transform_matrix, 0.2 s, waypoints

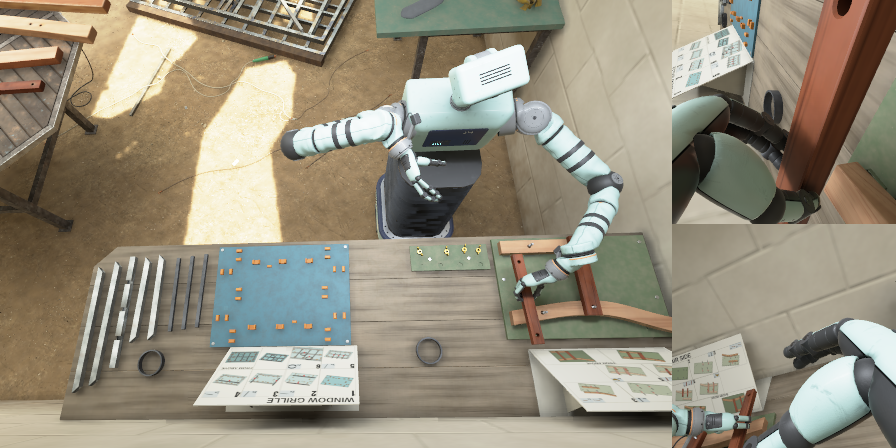R 376 -116 1271, 23 91 -35, 97 -25 -1, 81, tips 13 -10 103, 18 89 104, 3 90 105. L 628 182 966, 55 2 -83, -4 100 0, 27, tips 13 -17 104, 20 -57 105, 5 -57 105. Base. Camera 819 -346 2136, -36 -4 -93, 1 100 -5
right matrix: 0.092 0.969 0.230 0.376 0.334 -0.248 0.910 -0.116 0.938 -0.007 -0.346 1.271; gripper: 0.081; thumb: 0.013 -0.010 0.103; index: 0.018 0.089 0.104; middle: 0.003 0.090 0.105
left matrix: -0.832 -0.044 0.553 0.628 -0.037 0.999 0.023 0.182 -0.553 -0.001 -0.833 0.966; gripper: 0.027; thumb: 0.013 -0.017 0.104; index: 0.020 -0.057 0.105; middle: 0.005 -0.057 0.105
base: 0.000 0.000 0.000

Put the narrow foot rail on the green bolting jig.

right matrix: 0.091 0.969 0.232 0.376 0.334 -0.249 0.909 -0.116 0.938 -0.005 -0.346 1.271
left matrix: -0.840 -0.009 0.543 0.605 -0.005 1.000 0.009 0.231 -0.543 0.005 -0.840 0.978; gripper: 0.012; thumb: 0.014 -0.037 0.099; index: 0.018 -0.046 0.102; middle: 0.005 -0.048 0.102
